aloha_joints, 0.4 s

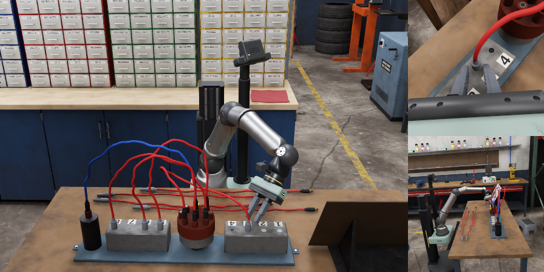R joints -22 30 6 70 -47 72 85, 669 144 126, 48 -49 -73, -72 -70 0, 24. Torso joints 249. Base. Camera 1819 38 917, -91 -4 -41, -3 100 -2
[-0.388, 0.516, 0.103, 1.224, -0.816, 1.257, 1.477, 0.22, 0.249, 0.000, 0.000, 0.000]

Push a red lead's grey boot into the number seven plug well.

[-0.472, 0.393, 0.118, 1.297, -0.805, 1.364, 1.516, 0.22, 0.249, 0.000, 0.000, 0.000]
